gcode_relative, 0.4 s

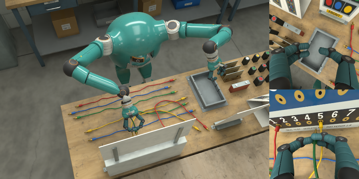R 648 -203 1007, 77 8 -63, 2 -100 -10, 2, tips 0 -12 130, 12 1 127, -12 14 132. L 510 345 1093, 35 31 -89, 42 -89 -15, 22, tips 0 20 130, 12 -19 131, -12 -19 131. Base. Camera 1146 -378 2390, -47 16 -87, 31 95 0

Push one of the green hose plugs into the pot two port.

T1 G91 G1 X9.0 Y81.6 Z-9.6 A1.3 B-1.3 C7.4 S0.0
T1 M100 (middle) 0.0 -0.6 -1.5
T2 G91 G1 X0.0 Y0.0 Z0.0 A0.0 B0.0 C0.0 S22.3
